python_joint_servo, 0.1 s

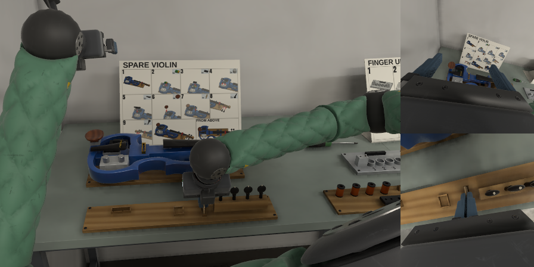R joints 68 21 -90 111 -135 99 111, 673 71 890, 39 -16 -91, -38 -92 0, 2. L joints 39 38 -9 123 -131 75 16, 806 291 1283, 85 -39 -36, -40 -92 6, 110. Torso joints 743. Base. Camera 16 451 1503, 77 -43 -47, -48 -88 1
right.servo_j([1.194, 0.358, -1.579, 1.937, -2.365, 1.731, 1.942])
right.gripper.move(0.002)
left.servo_j([0.674, 0.661, -0.157, 2.139, -2.293, 1.304, 0.281])
left.gripper.move(0.110)
torso.move(0.743)
base.move(0.000, 0.000, 0.000)

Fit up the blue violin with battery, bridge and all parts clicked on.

right.servo_j([1.211, 0.357, -1.560, 1.950, -2.341, 1.752, 1.939])
right.gripper.move(0.000)
